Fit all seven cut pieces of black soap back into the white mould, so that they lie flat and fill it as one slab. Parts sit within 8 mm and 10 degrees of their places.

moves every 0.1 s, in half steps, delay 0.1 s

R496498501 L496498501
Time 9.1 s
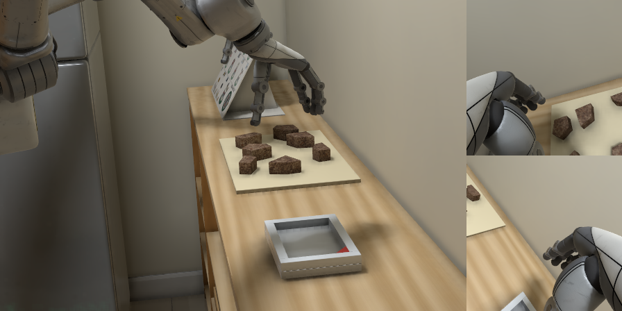C518 R516584580500600500586500550103t509490633i525612635m507613635r489613631e432491521 L501581711500600500414500449104t509510633i525388635m506387635r489387631e410531752

B501498496
B502492487
B503483474
B505474461
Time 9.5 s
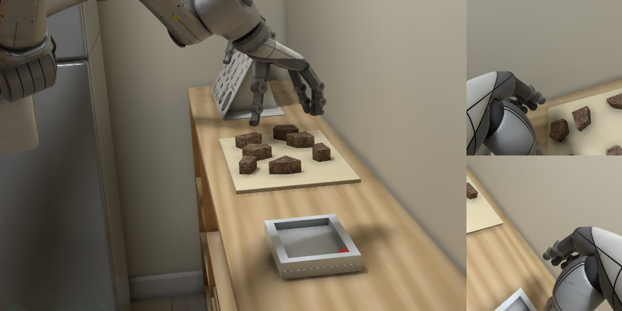C518 R516584576500600500588500548103t509490633i525612635m507613635r489613631e431491518 L504581707500600499413500451104t509510633i525388635m506387635r489387631e413531750

B506466449
B507460439
B508454431
B508451425
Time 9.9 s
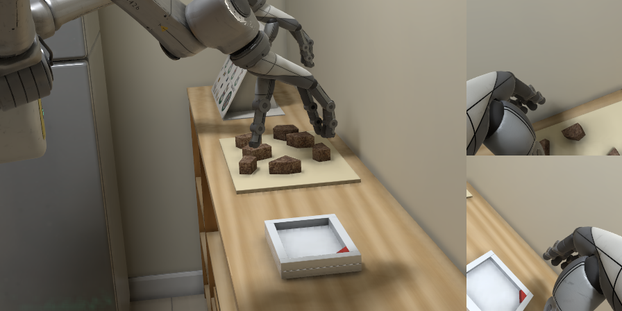C518 R516584532500600500595500532103t509490633i525612635m507613635r489613631e421491491 L528581664500600500405500468104t509510633i525388635m506387635r489387631e447531723

B508448422
B508448421
B508449422
B508452425
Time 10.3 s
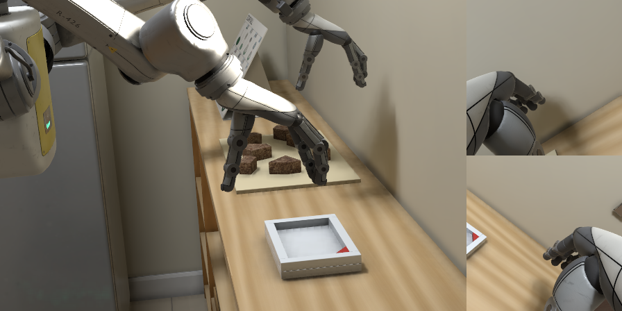C518 R507584486500600500599500512103t509490633i525612635m507613635r489613631e408490469 L544581613500600500401500487104t509510633i525388635m506387635r489387631e472531692

B507456432
B507461440
B506467450
B505476462
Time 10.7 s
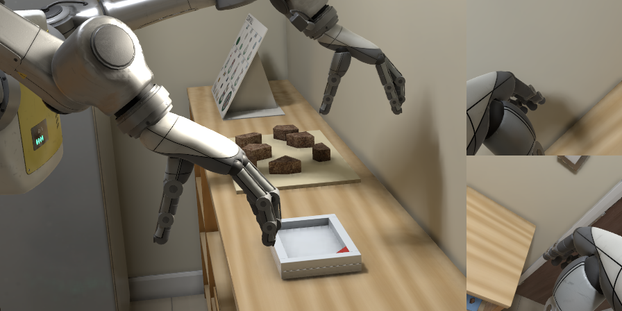C518 R489584446500600501600500493103t509490633i525612635m507613635r489613631e387490446 L550581563500600500400500506104t509510633i525388635m506387635r489387631e495531653

B503484476
B501493489
hold
hold
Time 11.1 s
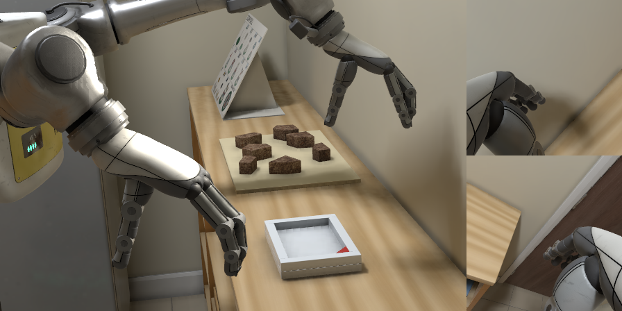C518 R481584433500600501599500487103t509490633i525612635m507613635r489613631e378490438 L549581547500600501401500512104t509510633i525388635m506387635r489387631e502531636

hold
hold
hold
L497498499
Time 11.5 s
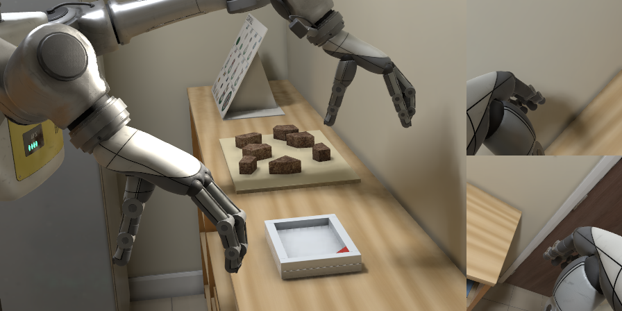C518 R482584434500600500599500487103t509490633i525612635m507613635r489613631e378491438 L549581547500600500401500512104t509510633i525388635m506387635r489387631e502531635

hold
hold
R497498504 E506500
E527500
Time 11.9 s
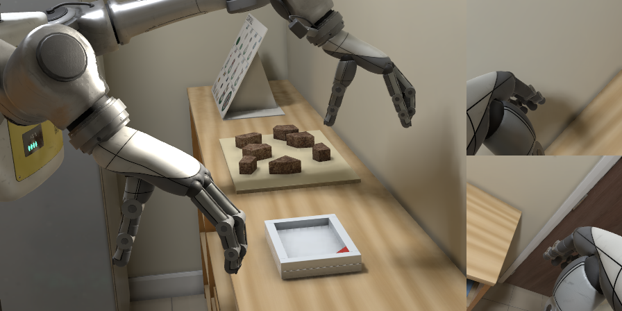C518 R481584434500600500599500487103t509490633i525612635m507613635r489613631e378491438 L549581547500600500401500512104t509510633i525388635m506387635r489387631e502531636

E558500
E593500
E622500
E640500
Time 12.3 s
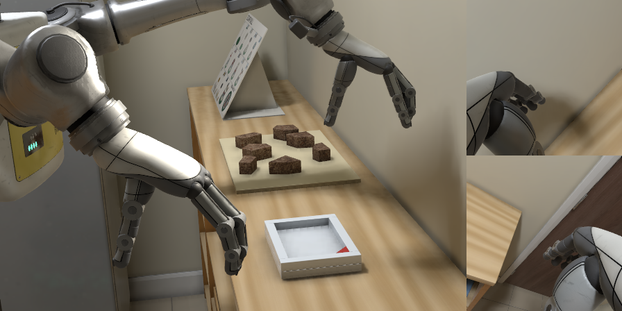C518 R482584434500600500599500487103t509490633i525612635m507613635r489613631e378491438 L549581547500600500401500512104t509510633i525388635m506387635r489387631e502531636

E643500
E631500
E606500
L498498501 E570500
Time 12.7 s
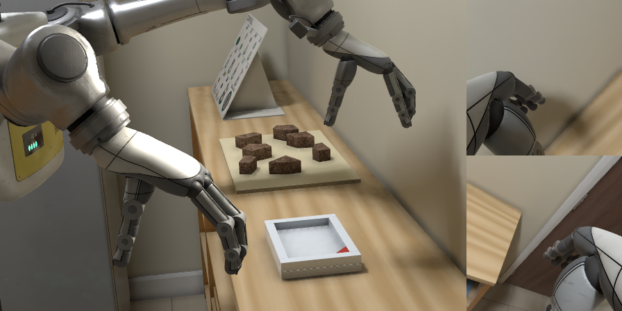C518 R482584434500600500599500487103t509490633i525612635m507613635r489613631e378491438 L549581547500600500401500512104t509510633i525388635m506387635r489387631e502531636

hold
hold
hold
hold
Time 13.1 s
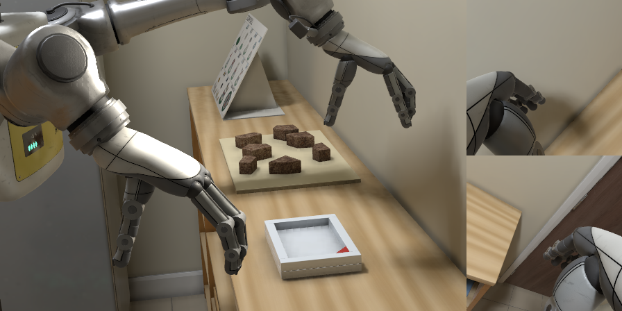C518 R481584434500600500599500487103t509490633i525612635m507613635r489613631e378491438 L549581547500600500401500512104t509510633i525388635m506387635r489387631e502531635

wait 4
Lr499514501
Lr499542493
Li501500500r500564464
Lr501549446
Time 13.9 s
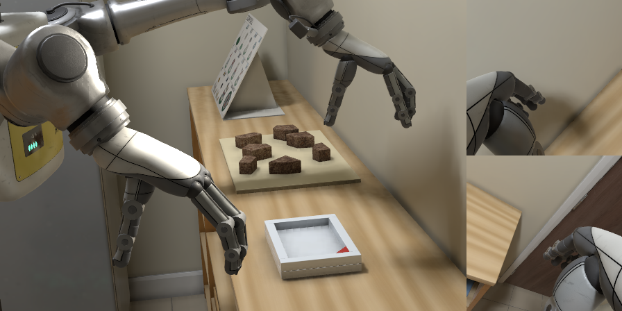C518 R482584434500600500599500487103t509490633i525612635m507613635r489613631e378491438 L549581547500600500401500512104t509510633i525388635m506387635r488420628e502531635

Lr502523456
Lr501504480
Lr501501493
Lt500497501i500501501m500501500r500499495
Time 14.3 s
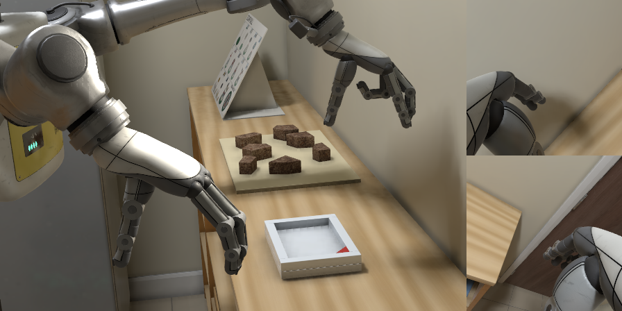C518 R481584434500600500599500487103t509490633i525612635m507613635r489613631e378491438 L549581547500600500401500512104t509510633i526388635m506387635r489457577e502531635

L489498519500496500500t501494501i500505501m500504500
L479498546500492500500t501491501i500508501m500508500
L466498579500484500500t502490500i500509500m500510500r500500499
L454498605500478500500t502491499i500503498m500510500
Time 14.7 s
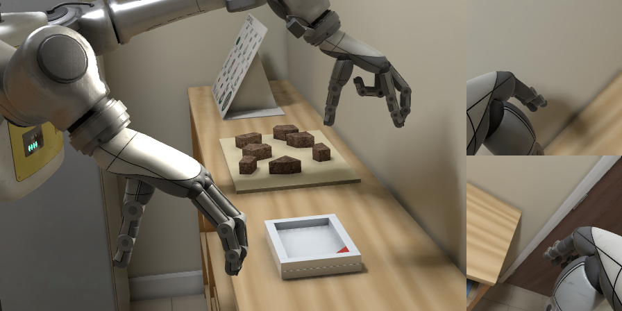C518 R482585434500600500599500487103t509490633i525612635m507613635r489613631e378491438 L548581551500600500400500510094t510504634i525396637m506392635r489456572e501531639

L446498619500476500500t501497500i500502498m500505500
L445498625500474500500t500498500i500503499m500505500
L444498627501474503500t500498500m500504500
L443498628501474503500i500504500
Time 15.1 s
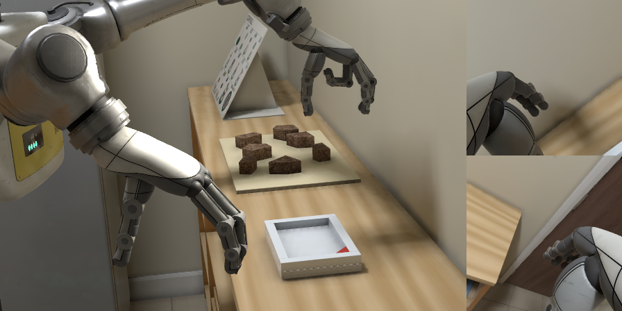C518 R481584434500600500599500487103t509490633i525612635m507613635r489613631e378491438 L538581574501600499400501493079t511496634i525401636m506401635r489456571e495528659

L443498628501474503500t500494500m500503500
L443498628502474501500t500501500i500499500m501500500
L443498628502474501500t500501500i500500499
L443498628501472503500i500501500
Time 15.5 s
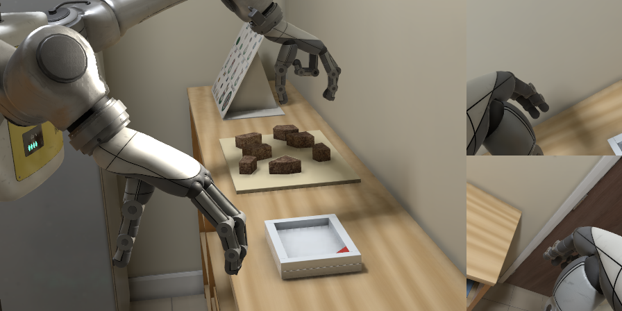C518 R481584434500600500599500487103t509490633i525612635m507613635r489613631e378491438 L526581603501600499404501473073t511493634i525404636m507405635r489456571e478526684

L444498627501472503500i500501500
L444498627501474503500
L443498628501474503500
L443498628502474501500
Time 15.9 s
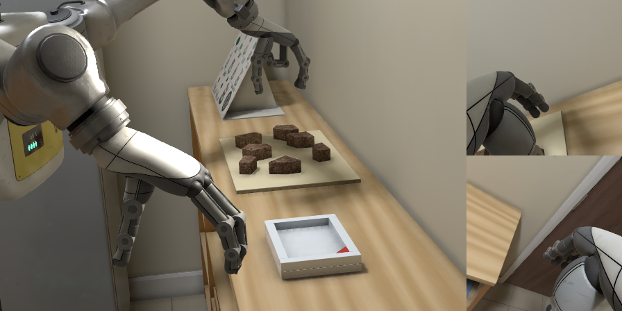C518 R481584434500600500599500487103t509490633i525612635m507613635r489613631e379491438 L516581626501600499410500457073t511494634i525405635m507404635r489456571e463525698

L444502627502474501500
L443512624502472501500
L450540612502472501500
L458574593502474501500
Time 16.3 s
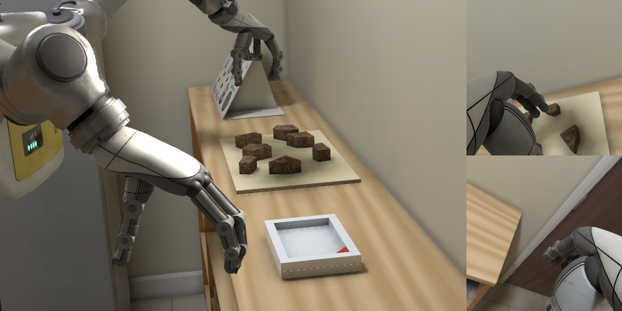C518 R481584434500600500599500487103t509490633i525612635m507613635r489613631e379491438 L504583655501600500421500439073t511494634i525405635m507404635r489456571e431524712

L470604568502474501500
L478620547500474500500
L487624527500474500500
L491620516500476500500
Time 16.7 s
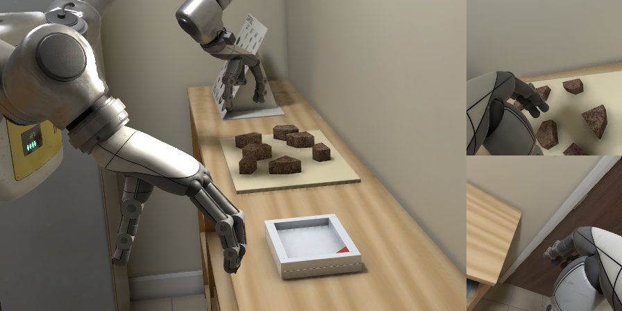C518 R481584434500600500599500487103t509490633i525612635m507613635r489613631e379491438 L498605669500600499434500425073t511494634i525405635m507404635r489456571e430527713

L493600508502480501500e563536494
L494574503502486501500
L497540501501492498500
L496516498
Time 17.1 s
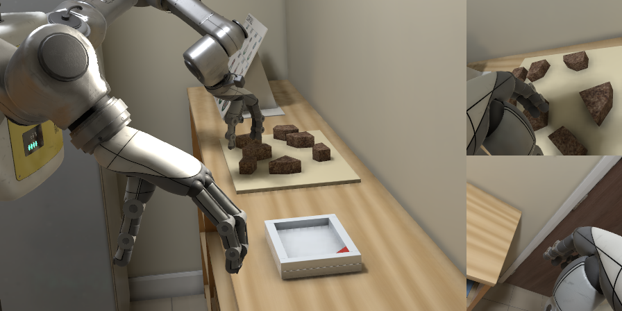C518 R482584434500600500599500487103t509490633i525612635m507613635r489613631e379491438 L497623671500600500443500418073t511494634i525405635m507404635r489456571e439532712

hold
hold
hold
hold
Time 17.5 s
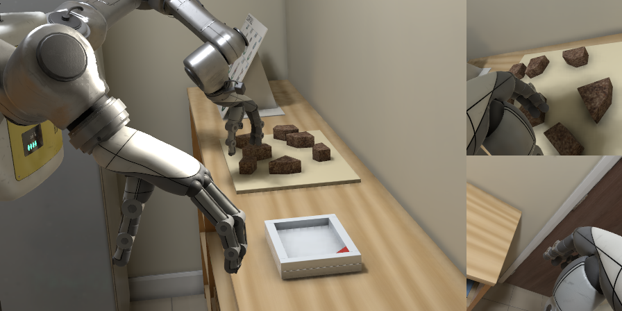C518 R481584434500600500599500487103t509490633i525612635m507613635r489613631e379491438 L497625670500600500445500417073t511494634i525405635m507404635r489456571e440534712

hold
L497496501
hold
hold
hold
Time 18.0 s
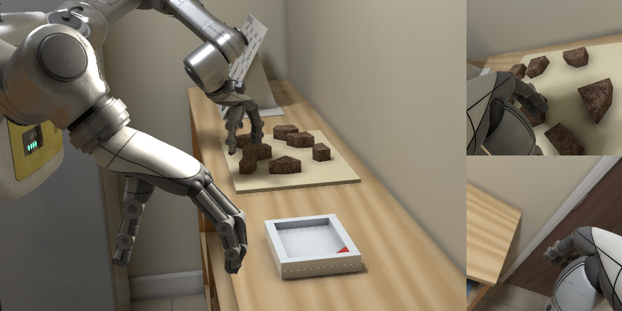C518 R481584434500600500599500487103t509490633i525612635m507613635r489613631e379491438 L497625670500600500444500417073t511494634i525405635m507404635r489456571e440534712

L501512498t500498500i500502500m499502500
L501528498t501495500i500505500m499505500
L500536500m500505500
L499534502t501496500i500505500m500505500
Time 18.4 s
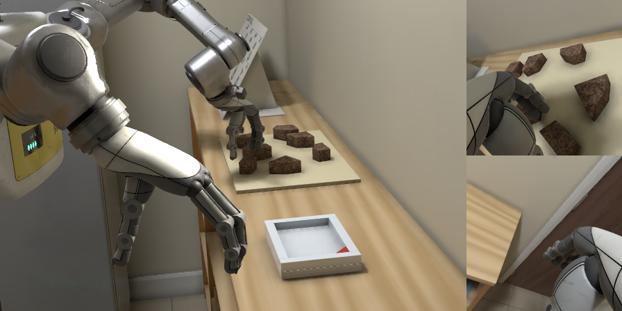C518 R482584434500600500599500487103t509490633i525612635m507613635r489613631e379491438 L498630670500600500444500417065t512490634i525409635m507408635r489456571e442536712

L497524501t501496500i500505500m500505500
L497512501t501496500i500505500m500505500
L498504499t501496500i500505500m500505500
Lt501496500i500505500m500505500
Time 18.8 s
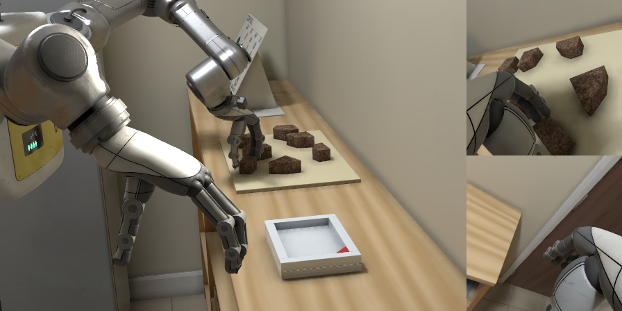C518 R481584434500600500599500487103t509490633i525612635m507613635r489613631e379491438 L498634670500600500445500417054t513485634i525415635m507415635r489456571e444538712

Lt501496500i500505500m500505500
Lt500501500i500501500m500505500
Lt500496500i500501500m500501500
Lt501489499i500504499m500503499r500500498
Lt501481498i499508499m500506498r500500497
Lt501482498m500508498r500500497
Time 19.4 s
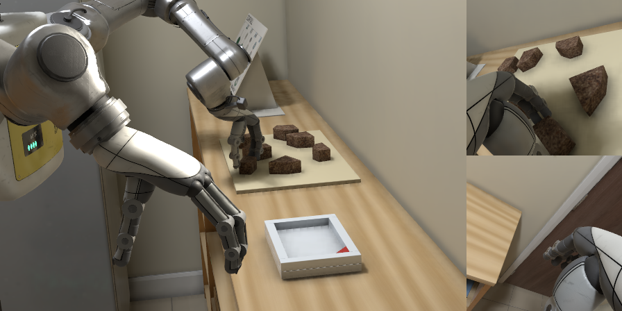C518 R481584434500600500599500487103t509490633i525612635m507613635r489613631e379491438 L498634670500600500444500417050t513484634i526418635m507418636r489456571e444538712

Lt501482497i499510498m500510497r500500497
Lt501482497r500500497
Lt501482497r500500497
Lt501482497m499509498r500499497
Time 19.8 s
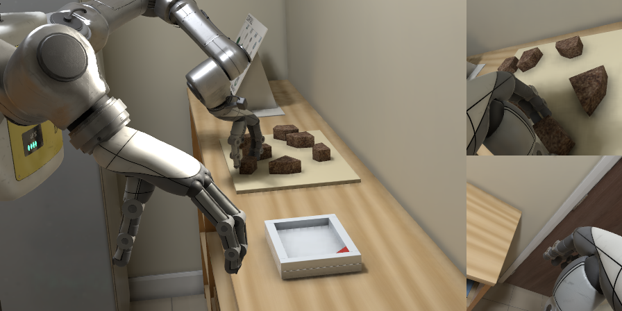C518 R481584434500600500599500487103t509490633i525612635m507613635r489613631e379491438 L498634670500600500444500417048t513483634i525419635m507418635r489456567e444538712

L498494499t501482497i499509499r500499497
L497472496t501482497r500499497
L501448487502498501500t501482497m500509498r500499497
L506438451502494501500t501482497
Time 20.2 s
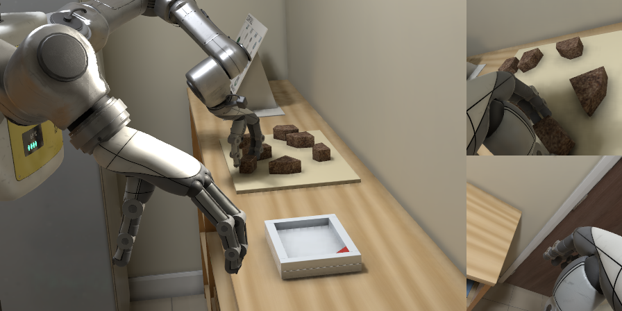C518 R482584434500600500599500487103t509490633i525612635m507613635r489613631e379491438 L498632670500600500444500417048t513483634i525418635m506418635r489455563e443537712

L512442411499490502500t501482497r500499499
L521462384499490502500t501482497r500499499e617524445
L523482371500490500500t501482497e637536425
L522494364500488500500t501482497e642544404
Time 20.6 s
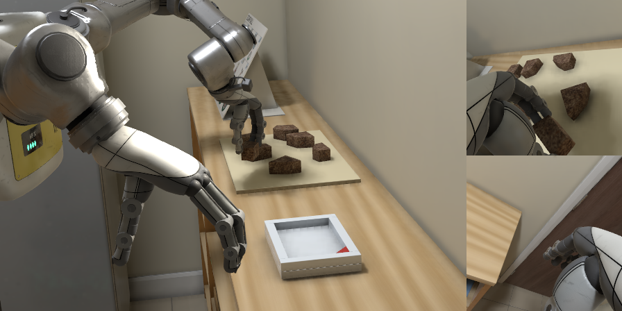C518 R481584434500600500599500487103t509490633i525612635m507613635r489613631e379491438 L500621655500600500449500414048t513483634i525418635m507418635r489454560e456538706

L521498363500488500500t501482497e636522385
L519498366500490500500t501482497e624486365
L519496366500490500500t501482497e610458350
L519498366500490500500t501482497e590444340
